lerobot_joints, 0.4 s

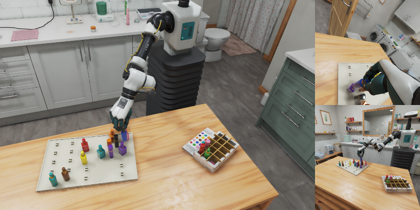R joints 35 41 83 8 -92 43, 510 -581 186, 2 -3 -100, 55 -83 4, 6, tips 15 35 125, 21 56 126, 4 57 126, -10 40 66, -22 39 59. Torso joints 386. Base. Camera 1193 -803 923, -67 37 -64, 45 89 6
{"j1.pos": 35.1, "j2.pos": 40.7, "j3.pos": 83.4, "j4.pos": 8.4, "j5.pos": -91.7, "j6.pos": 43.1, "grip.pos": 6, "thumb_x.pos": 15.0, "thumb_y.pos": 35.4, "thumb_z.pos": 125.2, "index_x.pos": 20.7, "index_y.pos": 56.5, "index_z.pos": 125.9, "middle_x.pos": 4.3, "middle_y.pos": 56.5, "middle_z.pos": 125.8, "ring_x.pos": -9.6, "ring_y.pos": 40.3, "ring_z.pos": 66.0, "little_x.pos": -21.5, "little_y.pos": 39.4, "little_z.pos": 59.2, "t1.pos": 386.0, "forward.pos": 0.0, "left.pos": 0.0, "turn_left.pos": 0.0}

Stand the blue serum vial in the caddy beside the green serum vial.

{"j1.pos": 35.1, "j2.pos": 40.6, "j3.pos": 83.7, "j4.pos": 8.2, "j5.pos": -92.0, "j6.pos": 43.1, "grip.pos": 0, "thumb_x.pos": 15.7, "thumb_y.pos": 41.9, "thumb_z.pos": 123.5, "index_x.pos": 20.4, "index_y.pos": 53.9, "index_z.pos": 125.1, "middle_x.pos": 4.5, "middle_y.pos": 53.8, "middle_z.pos": 124.7, "ring_x.pos": -9.7, "ring_y.pos": 40.4, "ring_z.pos": 65.4, "little_x.pos": -21.4, "little_y.pos": 39.4, "little_z.pos": 59.2, "t1.pos": 386.0, "forward.pos": -1.1, "left.pos": 5.4, "turn_left.pos": 2.4}
